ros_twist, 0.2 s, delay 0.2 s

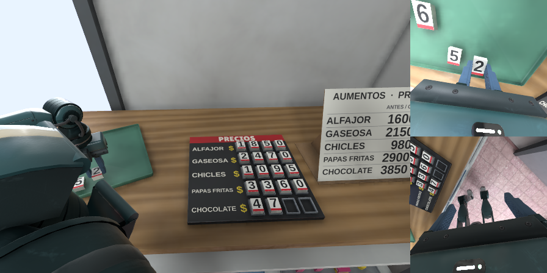R 396 -129 273, 0 0 -100, 0 -100 0, 110. L 182 553 47, 2 1 -100, 90 -43 1, 27. Base. Head 40 40. Camera 94 55 508, 59 49 -64, 64 -77 0

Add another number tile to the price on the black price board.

right_twist: {linear: {x: 0.000, y: 0.000, z: 0.000}, angular: {x: 0.00, y: 0.00, z: 0.00}}
right_gripper: {position: 0.110}
left_twist: {linear: {x: 0.116, y: -0.200, z: 0.035}, angular: {x: 0.01, y: 0.00, z: -0.16}}
left_gripper: {position: 0.000}
cmd_vel: {linear: {x: 0.000, y: 0.000}, angular: {z: 0.00}}
head: {pan: 0.00, tilt: 0.00}
